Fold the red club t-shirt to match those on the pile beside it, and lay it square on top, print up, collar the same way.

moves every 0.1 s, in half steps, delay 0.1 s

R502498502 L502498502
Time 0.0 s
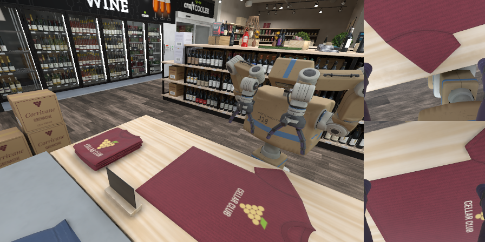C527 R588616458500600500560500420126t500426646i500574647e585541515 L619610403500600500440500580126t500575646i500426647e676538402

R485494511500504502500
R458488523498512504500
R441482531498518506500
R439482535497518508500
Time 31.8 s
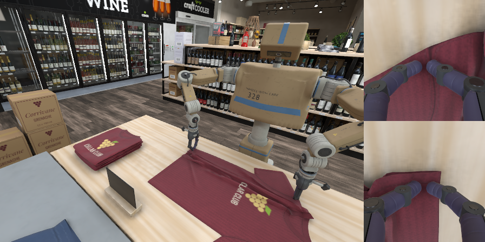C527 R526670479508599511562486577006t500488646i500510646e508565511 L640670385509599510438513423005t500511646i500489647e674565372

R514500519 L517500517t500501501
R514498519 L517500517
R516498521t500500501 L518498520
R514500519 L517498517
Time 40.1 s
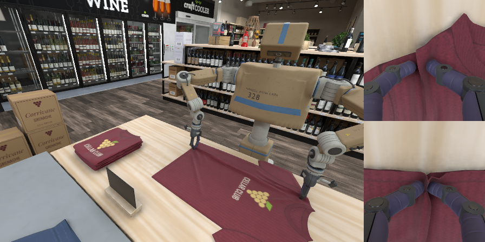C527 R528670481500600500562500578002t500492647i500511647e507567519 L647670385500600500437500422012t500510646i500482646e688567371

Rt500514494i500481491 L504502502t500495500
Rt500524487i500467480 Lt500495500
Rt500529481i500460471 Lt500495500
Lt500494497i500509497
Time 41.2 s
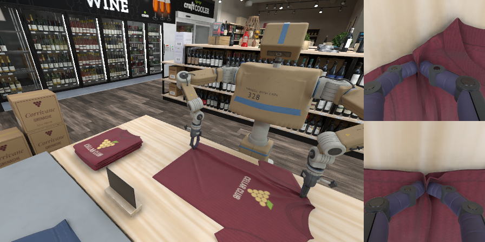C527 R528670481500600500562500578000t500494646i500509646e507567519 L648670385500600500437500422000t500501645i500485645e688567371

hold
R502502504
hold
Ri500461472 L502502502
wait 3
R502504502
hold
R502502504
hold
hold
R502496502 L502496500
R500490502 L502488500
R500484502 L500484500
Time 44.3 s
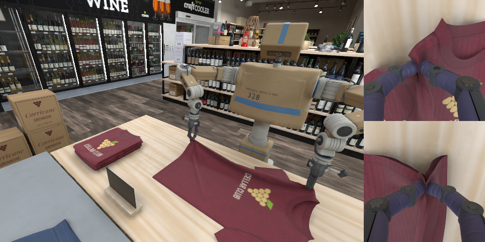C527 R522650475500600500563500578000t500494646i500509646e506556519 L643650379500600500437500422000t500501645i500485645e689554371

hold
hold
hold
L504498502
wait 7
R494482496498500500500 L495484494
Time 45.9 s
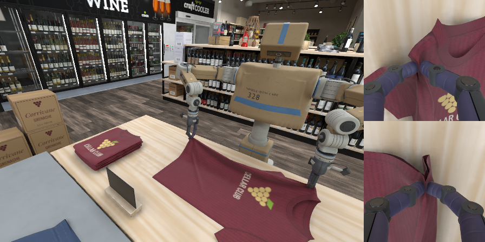C527 R520644472500600500562500578000t500494646i500509646e506553519 L640644376499600500437499422000t500501645i500485645e689552371

R487462485e505470492 L487464483
R485464485498500502500e507468489 L487464483e486474505
R485464483e507470487 L487464483498500500500e483464507
R485464483 L487464483e483466507
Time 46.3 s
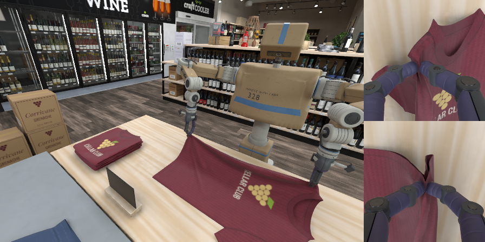C527 R516636468499600498562502578000t500494646i500509646e508545517 L637636371498600498437498422000t500501645i500486645e687545372

R485464483498500502500 L487464483498498502500e490476505
R487464485e509474489 L487464483e490480505
R487464485e511468487 L487464483498500502500
R487464485498500502500e511472487 L487464483
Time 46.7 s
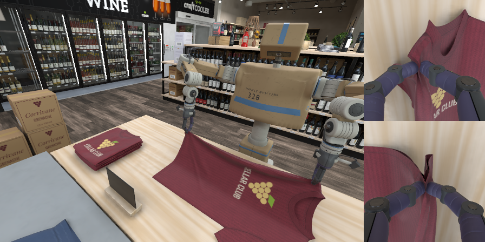C527 R513628464498600497562504578000t500494646i500509646e509539516 L634628367497600497438496422000t500501645i500486645e686540373

R485464483 L487464483
R485464483 L485464483498500502500e481476508
R484466481498500502500 L484466481496500502500e481470510
R482468478 L482468476496500502500e477476510
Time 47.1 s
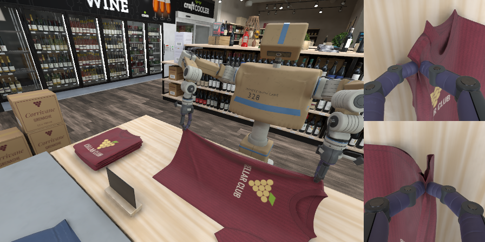C527 R510622460498600496562505578000t500494646i500509646e511536514 L631622363496600496438495422000t500501645i500486645e684536374

R480470476498500504500 L480472474496500502500e477484508
R480472474498500504500 L480474474
R478472472496500504500 L480472472496500504500
R478472474 L480472474
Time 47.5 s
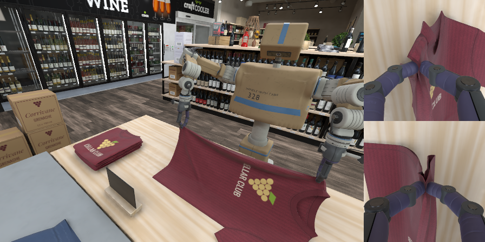C527 R504616453495600494562508578000t500494646i500509646e513532510 L625616356495600494438492422000t500502645i500486645e679531377

R480472474496500504500 L480472474496500504500
R480472474496500504500 L478472474
R480472474496500504500 L478472474496500502500
R478474474 L480472474496500502500
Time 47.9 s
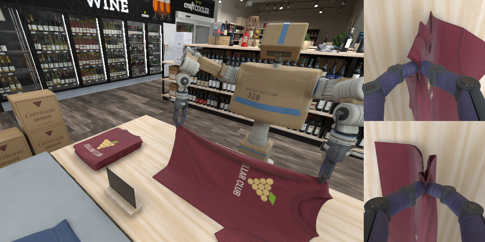C527 R500611448494599492562510578000t500494646i500509646e515531507 L621611351493599492438490422000t500502645i500486645e675530378

R478474474498500504500 L480472474496500504500
R480472474496500504500 L480472474496500504500
R482472476496500504500 L482474476
R489482487 L489482487496500502500
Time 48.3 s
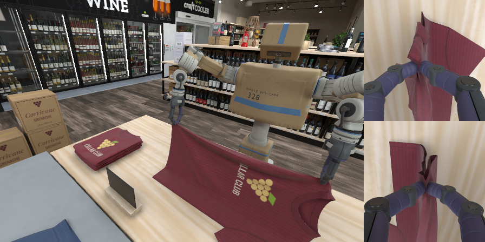C527 R494605441492599489562513577000t500494646i500509646e520529499 L616605344491599490438487423000t500502645i500486645e667528381

hold
hold
hold
hold
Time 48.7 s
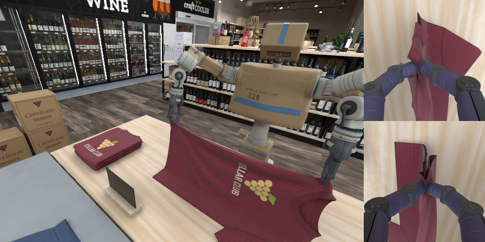C527 R494604440491599489562514577000t500494646i500509646e520529499 L615604343491599488438485423000t500502645i500486645e667528381

hold
hold
hold
hold
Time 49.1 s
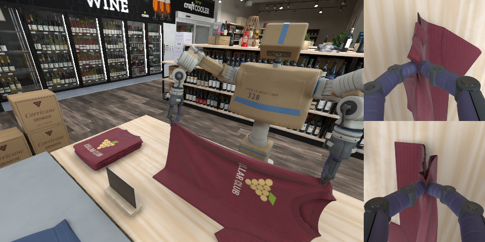C527 R494604440491599489562514577000t500494646i500509646e520529499 L615605343491599488438485423000t500502645i500486645e667528381

hold
hold
hold
hold
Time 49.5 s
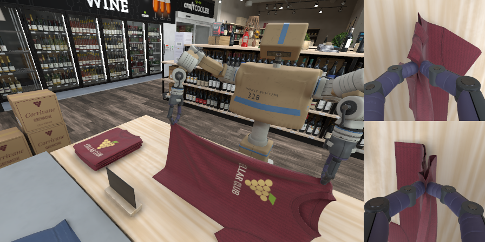C527 R494604440491599489562514577000t500494646i500509646e520529499 L615605343491599488438485423000t500502645i500486645e667528381

hold
hold
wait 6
R498502498 L498500496
R493506491498500502500 L493506489498500502500
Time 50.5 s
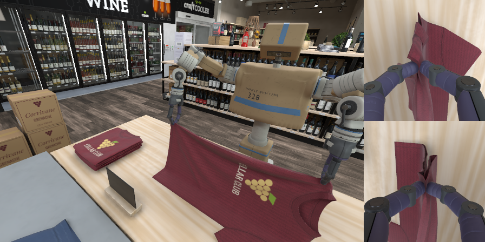C527 R493604440491599489562514577000t500494646i500509646e520529499 L615605343491599488438485423000t500502645i500486645e667528381

R491508489496500504500 L491508487498500504500
R491508489496500504500 L491508489496500504500
R491506491496500504500 L493506489496500504500
R491506491496502504500 L493506489
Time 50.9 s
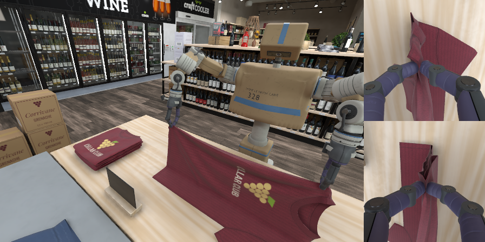C527 R491607437489598486561517577000t500494646i500509646e520531497 L612607339489598486439482423000t500502645i500486645e665530381

R491508489496502504500 L493508489496500504500
R493510491496500504500 L493510491
R498514498 L498514496
R502518502 L502518502
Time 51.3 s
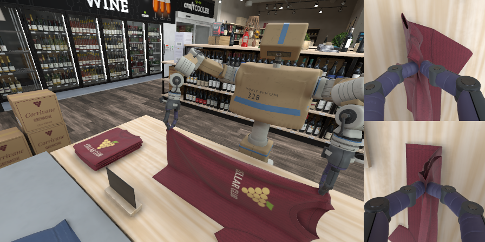C527 R489609435487598484562520576000t500494646i500509646e520532496 L610609337487598485439480423000t500502645i500486645e664532380

R504522504 L504522504
R505522506 L504522504
R509516511 L509516511
R513512515 L513512517
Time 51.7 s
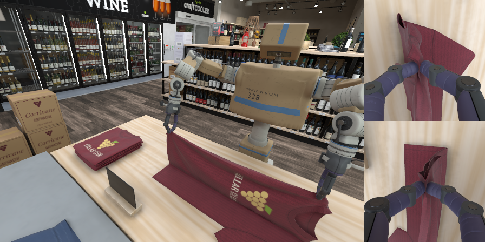C527 R489614435487598484562521576000t500494646i500509646e518535496 L611614337487598485439480423000t500502645i500486645e664534379

R516508519 L516508519
R516504523 L518506522
R518504524 L518504522
R518504522 L518504522
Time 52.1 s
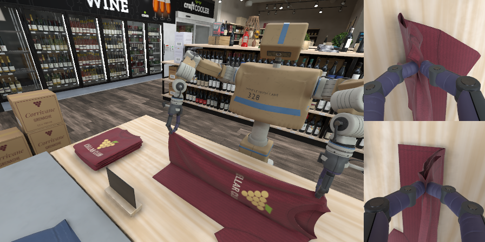C527 R493617439487598484561521576000t500494646i500509646e515536502 L614617342487598484439480423000t500502645i500486645e670535377

R518504522 L518504522
R518504522 L518502524
R518504522 L518502524
R518504522 L518504522
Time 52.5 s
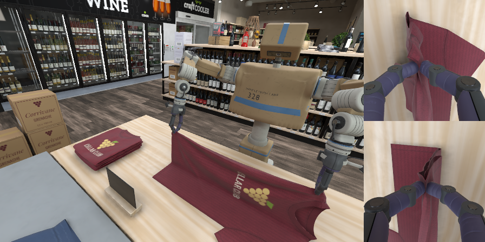C527 R496618443487598484561521576000t500494646i500509646e514536506 L617618345487598484439480423000t500502645i500486645e674535376

R516504521 L518506522
R516504521i500461473 L518504522
R518504524 L518504522
R518504524 L518504522
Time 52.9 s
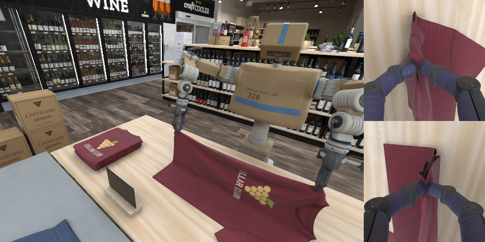C527 R499620447487598484561521576000t500494646i500509646e512536510 L620619350487598484439480423000t500502645i500486645e679535375

R518504522 L518504522
R516504519 L518504522e508496501
R511500513 L511502513
hold
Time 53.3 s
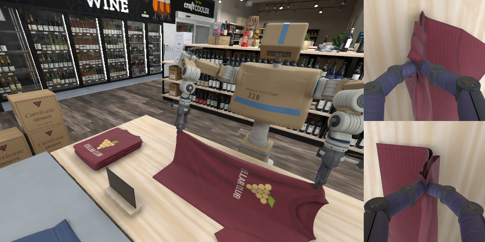C527 R502621451487598484561521576000t500494646i500509646e511537514 L624621354487598484439480423000t500502645i500486645e683535375

R502498504
hold
hold
R502496502
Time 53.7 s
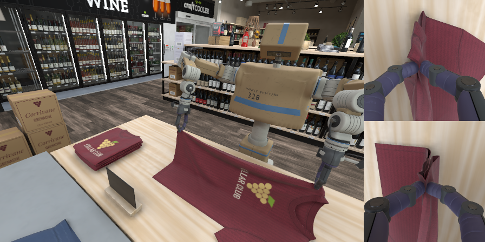C527 R502621452487598484562521576000t500494646i500509646e510537514 L624621354487598485439480423000t500502645i500486645e683535375

hold
hold
hold
hold
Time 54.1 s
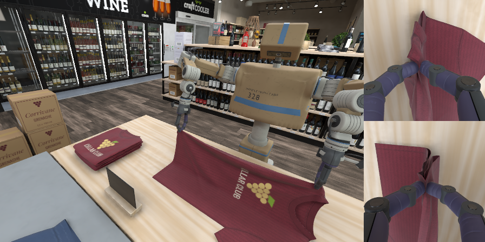C527 R502621451487598484562521576000t500494646i500509646e510537514 L624621354487598485439480423000t500502645i500486645e683535375

hold
hold
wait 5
R509508513 L511506513
R518516522 L518516524
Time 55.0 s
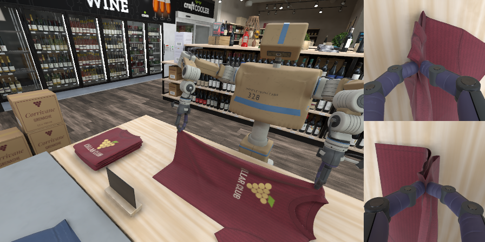C527 R502621451487598484562521576000t500494646i500509646e510537514 L624621354487598485439480423000t500502645i500486645e683535375

R522520526 L522520528
R522520526e495508512 L522520526
R520520526e497506508 L522522526
R520518524 L522522526
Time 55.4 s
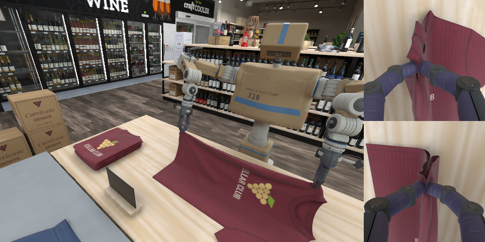C527 R506626456487598484562521576000t500494646i500509646e509539518 L628626359487598484439480423000t500502645i500486645e687537374

R520520526 L522520524
R520520526 L520518524
R520520526 L520520526
R522520526 L522520526498500502500
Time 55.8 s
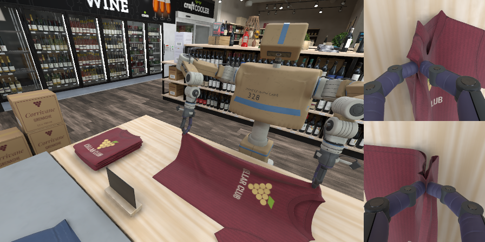C527 R510631461487598484562521576000t500494646i500509646e508541521 L632631364487598484439480423000t500502645i500486645e690539373

R522520526 L522520526
R520520526 L522520526
R520520526 L520520526
R520520526 L520520526
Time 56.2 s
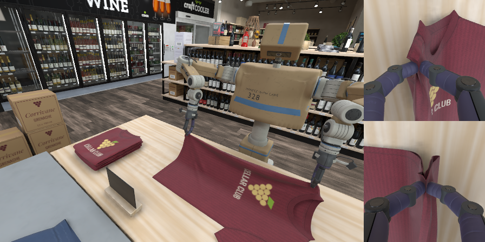C527 R514636467487598484562521576000t500494646i500509646e507544523 L636636369487598483439478424000t500502645i500486645e693543373

R520522526 L520522526502500498500
R520520526 L520522524
R520522526 L520522524
R520522524502498498500 L522522526
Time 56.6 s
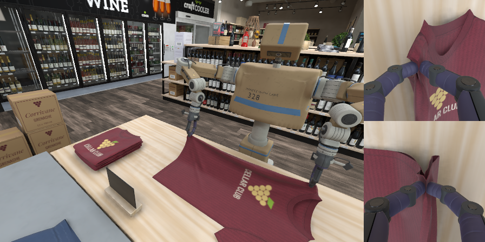C527 R518641472487598484561521576000t500494646i500509646e506547525 L640641374487598484439480423000t500502645i500486645e694546372

R520522524 L520522526
R520522526 L520522524
R520522526e498512502 L520522524502500500500
R520522526 L520522524e504524498
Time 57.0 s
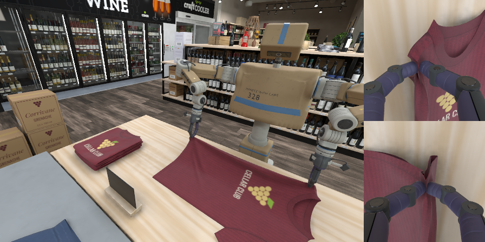C527 R523647478488598485561519577000t500494646i500509646e506551527 L645647380487598484439480423000t500502645i500486645e695550372

R520522524 L520522524e504530496
R520522526e497530510 L520522526500500498500
R520520524500500498500 L520522526
R520524526 L520524526
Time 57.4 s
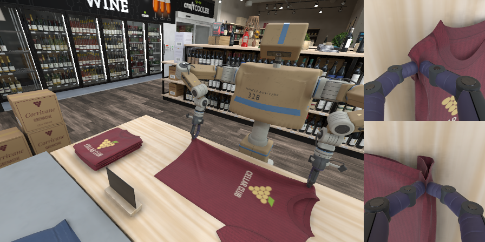C527 R527651482488598485561519577000t500494646i500509646e505555528 L648651384488598485439481423000t500502645i500486645e696554371

R520522524 L520522524502500500500
R520520524502500500500 L520520524e510526503
R520522526 L520522524e514536503
R520522524 L520522524
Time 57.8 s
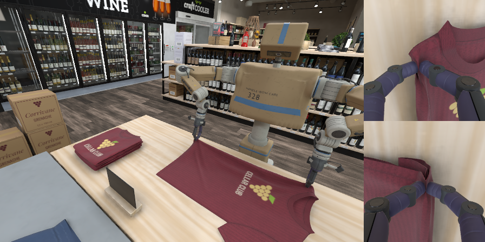C527 R531657487489598486561518577000t500494646i500509646e505560529 L652657389488598486439482423000t500502645i500486645e697560371

R520522524 L520522526
R518520524e503532514 L518520524
R511512515500500498500e505526516 L513512515
R503502506
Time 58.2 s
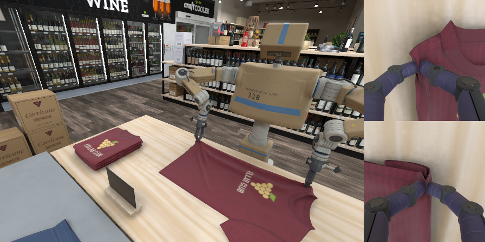C527 R535662492489598486561518577000t500494646i500509646e506565530 L656662394488598486439482423000t500502645i500486645e698566372

R502496502500500500500
L502498500500500498500
hold
hold
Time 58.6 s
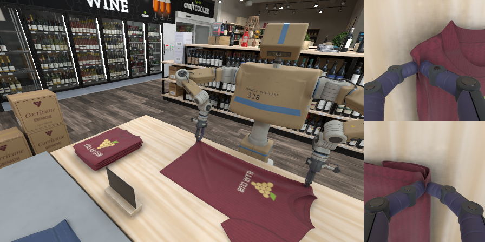C527 R535663492489598486562517577000t500494646i500509646e506567531 L657663395489598486439482423000t500502645i500486645e698566372

hold
hold
R505502506 L503500506502500500500
R509506511502500498500 L507504511
R511506513 L511506513502500498500
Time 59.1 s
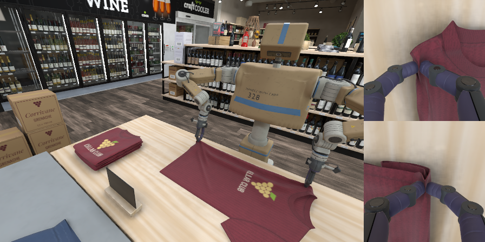C527 R536663493489599486561517577000t500494646i500509646e506567532 L657663395489599487439483423000t500502645i500486645e698566372

R511506513 L511506513
R511506513502500498500 L509506513502502498500
R509506513 L509506513
R509506511 L511506513502500498500
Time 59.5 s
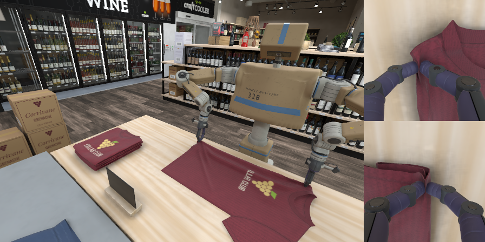C527 R538665496491599488562515577000t500494646i500509646e506568532 L659665398490599489438485423000t500502645i500486645e698568372

R511508511 L511506513
R511508513 L509506513
R509506513502500500500 L509506513
R509506513 L509508511
